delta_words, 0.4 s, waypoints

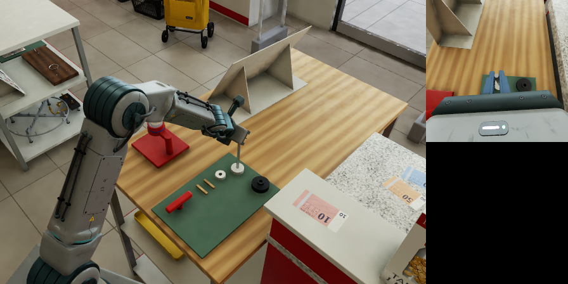R 87 866 892, 40 75 53, 79 0 -61, 9. Camera 1044, 0 71 71, 100 0 0

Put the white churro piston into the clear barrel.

R up 19 ccw 1 close 8
